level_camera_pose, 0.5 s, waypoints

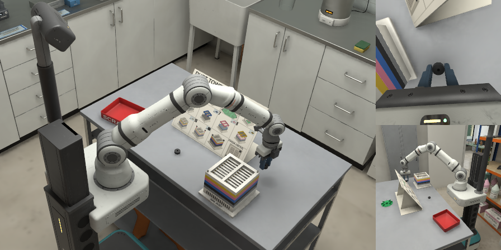R 406 1354 1349, 0 100 0, 79 0 61, 27. Base. Camera 2283, 4 65 76, 100 -6 0
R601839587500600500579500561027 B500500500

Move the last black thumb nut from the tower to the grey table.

R602850590500600500590500543017
